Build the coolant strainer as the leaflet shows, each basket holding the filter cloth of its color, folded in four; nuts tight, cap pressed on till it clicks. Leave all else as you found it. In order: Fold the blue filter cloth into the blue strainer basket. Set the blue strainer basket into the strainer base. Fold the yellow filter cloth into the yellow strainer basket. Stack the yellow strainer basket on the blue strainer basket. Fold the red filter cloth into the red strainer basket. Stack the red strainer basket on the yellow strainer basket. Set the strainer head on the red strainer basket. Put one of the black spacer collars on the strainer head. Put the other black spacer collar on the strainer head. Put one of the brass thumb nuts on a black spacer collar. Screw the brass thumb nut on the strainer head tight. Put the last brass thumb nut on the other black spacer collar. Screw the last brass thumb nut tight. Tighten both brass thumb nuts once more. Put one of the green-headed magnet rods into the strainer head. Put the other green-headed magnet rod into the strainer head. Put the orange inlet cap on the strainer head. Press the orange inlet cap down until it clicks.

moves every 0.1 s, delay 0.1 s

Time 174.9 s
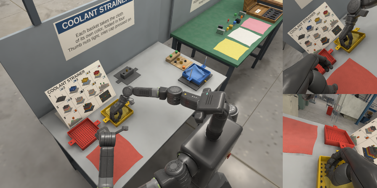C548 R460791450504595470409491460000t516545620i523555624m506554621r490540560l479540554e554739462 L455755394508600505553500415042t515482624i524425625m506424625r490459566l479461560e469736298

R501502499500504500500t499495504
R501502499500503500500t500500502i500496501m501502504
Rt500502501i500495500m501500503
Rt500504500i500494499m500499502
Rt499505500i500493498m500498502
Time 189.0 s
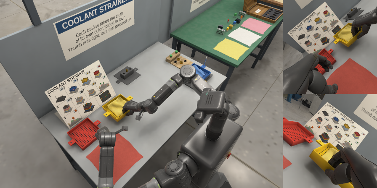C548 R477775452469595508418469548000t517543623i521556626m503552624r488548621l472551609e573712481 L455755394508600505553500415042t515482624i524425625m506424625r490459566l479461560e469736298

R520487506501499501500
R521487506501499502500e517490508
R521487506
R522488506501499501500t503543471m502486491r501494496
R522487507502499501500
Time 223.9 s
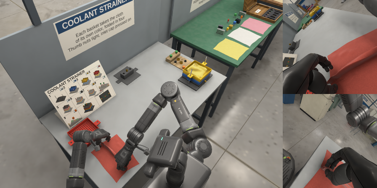C548 R478787368498600498432497427000t517542622i524557624m506557624r490543556l478542551e542704437 L443787406500600501432501427042t515482625i524425626m506425626r490460566l479461559e425756315

hold
L501499500
hold
hold
L501498500
hold
hold
L501499499
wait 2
L499500497
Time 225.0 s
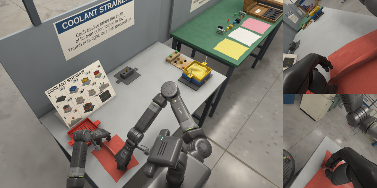C548 R478787368498600498432497427000t517542622i524557624m506557624r490543556l478542551e542704437 L443787406500600501432501427042t515482625i524425626m506425626r490460566l479461559e425756315

L497500496501500499500
L496501495
L496502495502500498500
L497504495502500498500
L498504496502500498500
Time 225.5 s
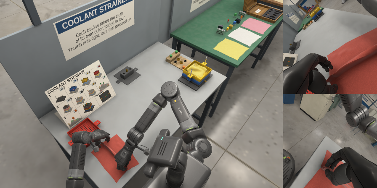C548 R478787368498600498432497427000t517542622i524557624m506557624r490543556l478542551e542704437 L442788405502600502432503427042t515482625i524425626m506425626r490460566l479461559e425757313

L499504498
L500505499
L500505499
L501505499t500502500i500498500m500498500
L500502498
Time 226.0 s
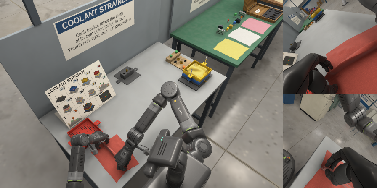C548 R478787368498600498432497427000t517542622i524557624m506557624r490543556l478542551e542704437 L441791404504600504432505427042t515482625i524425626m506425626r490460566l479461559e425759311

L499502497
L498502497t501506500i500496500m500496500
L498502497t501505500i500498500m500498500
L498502496t501510500i500495500m500495500
L498502496t501507500i500499500m500499500
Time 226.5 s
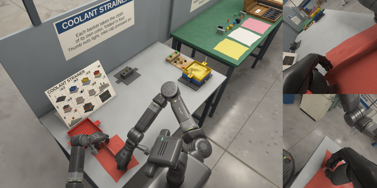C548 R478787368498600498432497427000t517542622i524557624m506557624r490543556l478542551e542704437 L440791403503600504432505427048t515484624i524421626m506420626r490460566l479461559e425759311

L498502496t500512500i500494500m500495500
L498502496t500507500i500498500m500498500
L498502496t500511500i500494500m500494500
L498502496t500507500i500498500m500497500
L498502497t501510499i500494500m500494500
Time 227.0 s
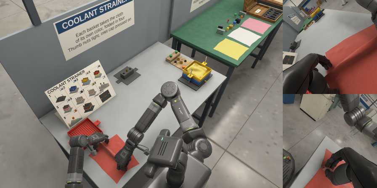C548 R478787368498600498432497427000t517542622i524557624m506557624r490543556l478542551e542704437 L439791402503600504432505427063t515494624i524416626m507416626r490460566l479461559e424759310

L498502497
L498502497t501508499i500494500m500494500
L498501496i500496500
L498501496t500505500i500495500m500495500
hold
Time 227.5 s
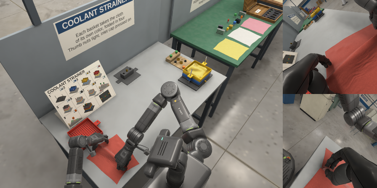C548 R478787368498600498432497427000t517542622i524557624m506557624r490543556l478542551e542704437 L438791401503600503432505427082t516505623i524408626m507408626r490460566l479461559e424759309

L499501497t499501501
L500500498t499498501
L500499499t499497501
L501497499t499496501
L501495500t499495501
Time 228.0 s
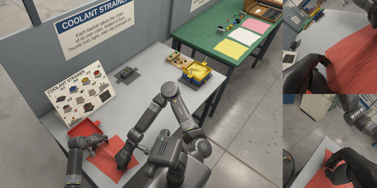C548 R478787368498600498432497427000t517542622i524557624m506557624r490543556l478542551e542704437 L438791400503600503432505427087t515507624i524405626m507405626r490460566l479461559e424759308

L501493500t499495500
L501492500t500497500
L502492500
L501492500
L501494500t500498500i500501500m500502500
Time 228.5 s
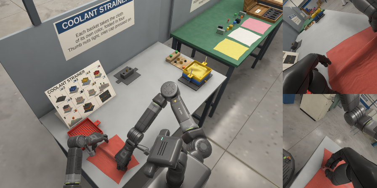C548 R478787368498600498432497427000t517542622i524557624m506557624r490543556l478542551e542704437 L438789401504600504432505427082t515502625i524405626m507405626r490460566l479461559e423759309

L502495500t500493500i500507500m500508500
L503497501500500501500t500489500i500510500m500511500
L503498502499500501500t500490500i500510500m500512500
L503499502499500501500t500490500i500510500m500512500
L502499502t500490500i500511500m500507500
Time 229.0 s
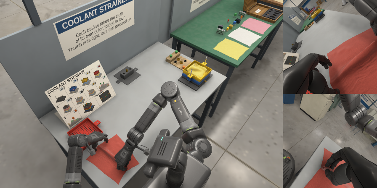C548 R478787368498600498432497427000t517542622i524557624m506557624r490543556l478542551e542704437 L439787401503600503432504427062t515492625i524414626m507415626r490460566l479461559e423758310

L503499502499500501500t500491500i500505500m500506500
Lt500498500i500505500m500504500
L503498501t500497500
L503499501500500501500t500497499i500505499m500503499
L503499502t500498500i500501500m500500499
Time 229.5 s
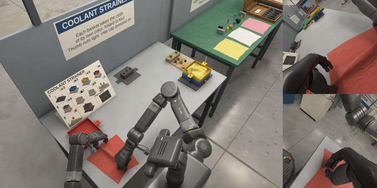C548 R478787368498600498432497427000t517542622i524557624m506557624r490543556l478542551e542704437 L439787402502600502432503427043t515483625i524424626m507425626r490460566l479461559e424757311

L503499502499500501500
L503499502i500499500m500499500
L503499502499500501500
L502499501
hold
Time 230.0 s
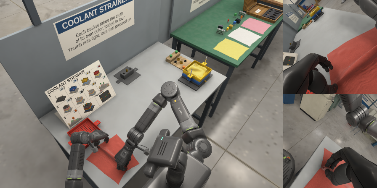C548 R478787368498600498432497427000t517542622i524557624m506557624r490543556l478542551e542704437 L441787403501600501432501427041t515481625i524426625m507425625r490460566l479461559e424757313

hold
L501500499
L501502499
L500504498
L500505498
L500505498
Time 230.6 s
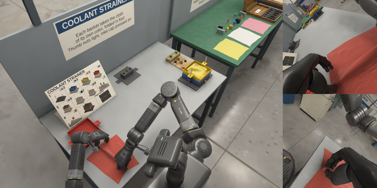C548 R478787368498600498432497427000t517542622i524557624m506557624r490543556l478542551e542704437 L441788403500600500432500427041t515481625i524426625m507425625r490460566l479461559e424757313

L500505498
L500505498
L500505498
L500504498
L500503498
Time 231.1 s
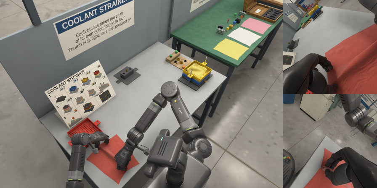C548 R478787368498600498432497427000t517542622i524557624m506557624r490543556l478542551e542704437 L440791403500600500432500427041t515481625i524426625m507425625r490460566l479461559e425758312

L500502498
Lt501496499i500501500m500501500
Lt501490498i500504499m500504499r500500498l500500499
L501502499t502484497i499507499m500507499r500500497l501500497
L501502499t501484496i499508498m499507498
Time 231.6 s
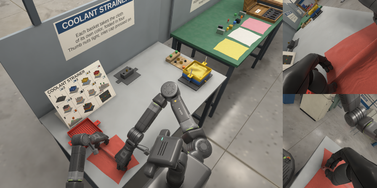C548 R478787368498600498432497427000t517542622i524557624m506557624r490543556l478542551e542704437 L440791403500600501432500427032t515475623i524428625m507428624r490460565l478461559e425759312

Lt501488497i499507499m499506499r500500497
Li500505499m500504499r500500497l501499497
Lt500496500i500504500m500503500
Lt500497500i500503500m500503500r500500497
Lt500497500i500503500m500503500r500500497l500500498
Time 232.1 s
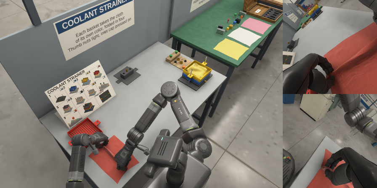C548 R478787368498600498432497427000t517542622i524557624m506557624r490543556l478542551e542704437 L440792403500600501432501427009t516460621i523437623m506436623r490460561l479460554e425759312

Lt500496499i500503500m500504499l500500498
Lt500500501m500502500r500499497l500500498
Lt499503502i500500501m500500501l500499498
Lt499505502i500499501l500499499
Lt499505502r499498500
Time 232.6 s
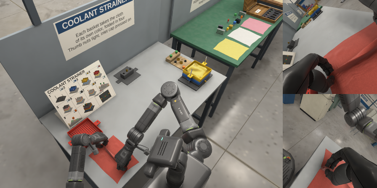C548 R478787368498600498432497427000t517542622i524557624m506557624r490543556l478542551e542704437 L440792403500600501432501427006t516460622i523440624m506439623r491459557l479460551e425759312

Li501498501m500499501r499499501l500500502
Lt500504501r499500503
Lr500501503l500501503
Lr500501503
Ll501501502
Li500499501
